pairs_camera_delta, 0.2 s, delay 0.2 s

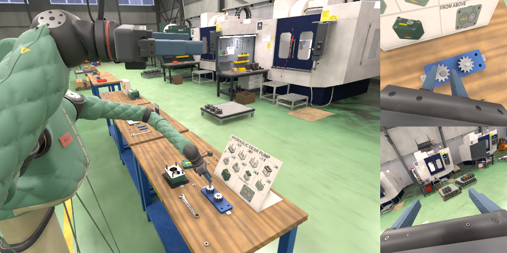R -4 -152 387, 98 -5 18, 18 47 -86, 110. L 116 306 1256, 54 78 31, -3 39 -92, 30. Base. Camera 881, -5 -92 -38

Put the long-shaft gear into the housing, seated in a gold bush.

R: position x=+0 y=+0 z=+0 rotation rx=+0.0 ry=+0.0 rz=-0.1 | L: position x=+1 y=+20 z=+8 | base forward=+0 left=+0 turn_left=+0.0
